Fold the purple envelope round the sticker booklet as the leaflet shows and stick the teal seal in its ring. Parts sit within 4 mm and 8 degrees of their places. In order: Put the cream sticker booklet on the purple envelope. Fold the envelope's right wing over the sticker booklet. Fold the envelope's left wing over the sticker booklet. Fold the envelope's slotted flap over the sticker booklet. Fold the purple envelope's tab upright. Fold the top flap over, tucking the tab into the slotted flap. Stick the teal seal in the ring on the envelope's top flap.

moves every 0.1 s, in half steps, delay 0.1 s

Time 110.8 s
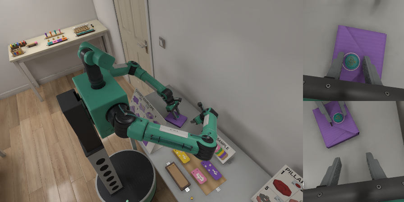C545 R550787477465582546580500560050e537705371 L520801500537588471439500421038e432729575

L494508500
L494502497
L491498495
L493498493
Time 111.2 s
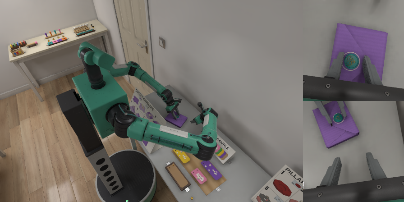C545 R550787477465582546580500560050e537705371 L520803499537588471439499421038e432730574

hold
hold
L499496504e504492501
L500492506
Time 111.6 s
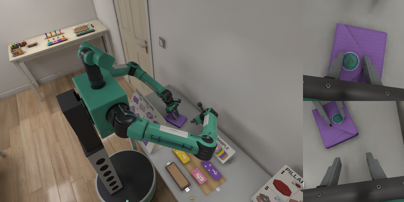C545 R550787477465582546580500560050e537705371 L519803499537588471439499421038e432730574

L500484506
L497482500
L497486500
hold
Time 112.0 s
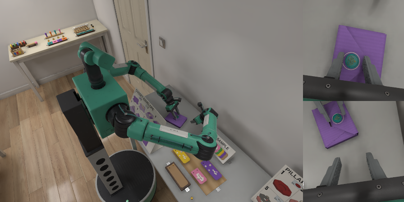C545 R550787477465582546580500560050e537705371 L519800499537588471439500421038e432728575

hold
hold
L479466513498498496510
L460436528497496494521
L440434545496494493500
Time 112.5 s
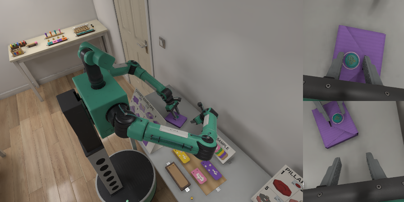C545 R550787477465582546580500560050e537705371 L518798500538588471439500420048e431727577

L428456550496494493510
L419470556494494492500e408482556
L421474554493494493500
L419476556494494494500
